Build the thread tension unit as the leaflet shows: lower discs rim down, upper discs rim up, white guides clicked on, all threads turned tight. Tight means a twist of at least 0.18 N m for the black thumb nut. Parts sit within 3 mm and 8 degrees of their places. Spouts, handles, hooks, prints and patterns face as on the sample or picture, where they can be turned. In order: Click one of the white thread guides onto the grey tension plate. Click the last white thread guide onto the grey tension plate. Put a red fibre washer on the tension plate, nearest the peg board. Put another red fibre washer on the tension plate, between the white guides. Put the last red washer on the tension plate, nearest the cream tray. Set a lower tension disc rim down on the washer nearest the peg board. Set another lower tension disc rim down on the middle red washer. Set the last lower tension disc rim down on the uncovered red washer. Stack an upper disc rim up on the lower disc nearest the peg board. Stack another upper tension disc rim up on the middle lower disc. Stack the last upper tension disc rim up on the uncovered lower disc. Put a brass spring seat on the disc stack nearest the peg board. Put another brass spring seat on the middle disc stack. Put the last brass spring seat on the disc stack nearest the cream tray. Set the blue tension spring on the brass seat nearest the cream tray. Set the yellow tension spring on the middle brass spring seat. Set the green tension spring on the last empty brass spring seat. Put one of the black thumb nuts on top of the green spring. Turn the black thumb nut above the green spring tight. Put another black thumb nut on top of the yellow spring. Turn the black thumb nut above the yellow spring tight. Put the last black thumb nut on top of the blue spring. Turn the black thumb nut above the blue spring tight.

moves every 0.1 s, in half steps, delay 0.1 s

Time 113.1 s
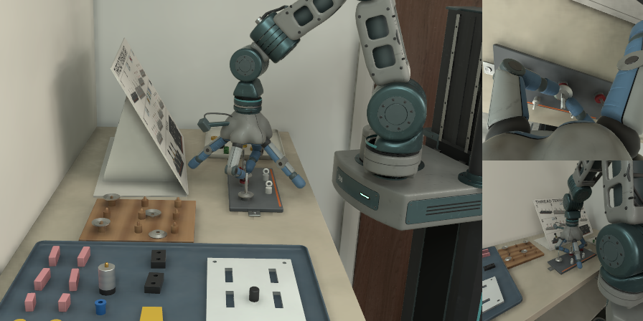C518 R508619578500600501538499592022t500480628i626500636m500521627r372500634e561507563

R503512499
R503510499
R502510501
R502508501
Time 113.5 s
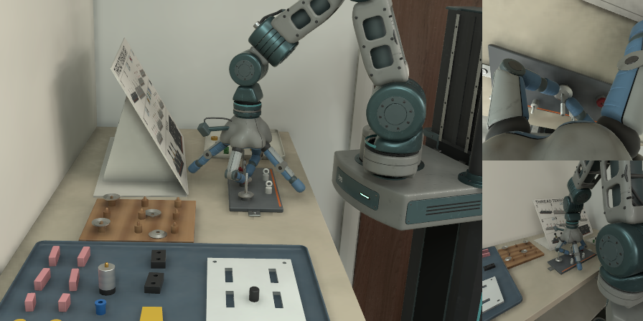C518 R508621578500600500538500592022t500480628i626500636m500521627r372500634e559507563

hold
hold
Rr498500498
Rt500502499m500497498r499500499
R503498499t500499500m500501500r500500501
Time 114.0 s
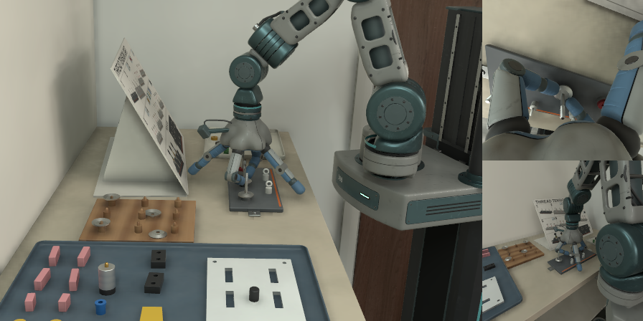C518 R508622578500600500538500592022t500480628i626500636m500521627r372500634e558507564

Rt500497500m500503500
R500498500t500495500m500505500
R497496501t500490500m500509500r501500501
R500494500i499500501r502500502
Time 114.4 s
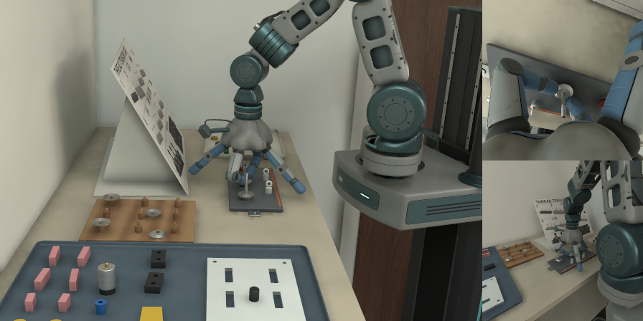C518 R508622578500600500538500592025t500478628i626500636m500522627r372500634e559507563

R500484500i498500502r503500503
R500470500
R500454500r502500502
R501448498
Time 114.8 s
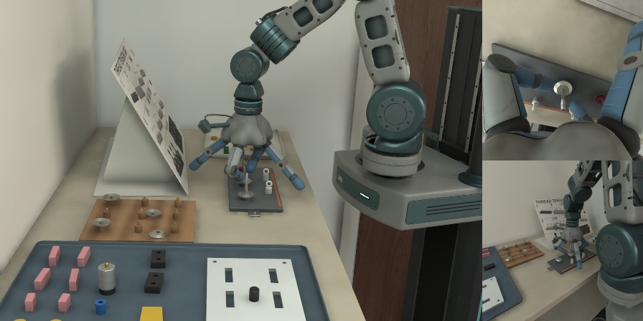C518 R508619578500600500538500592042t500469628i625500637m500530627r374500636e561506563

R501454490
R504464476
R507476456500498500500
R509486439500494500500
